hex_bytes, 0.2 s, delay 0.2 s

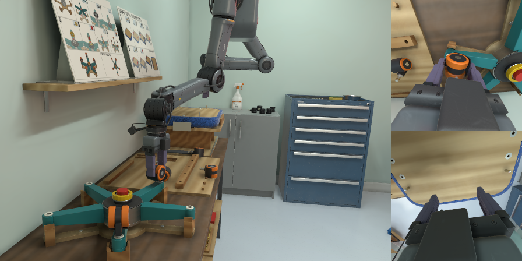R 65 163 1939, 0 100 0, 14 0 99, 94. L -125 346 1054, 0 100 1, -44 1 -90, 57. Base. Camera 474, 1 19 98, 100 -3 0

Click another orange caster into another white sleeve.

8008008008008008000008008008008008008007F8800800800
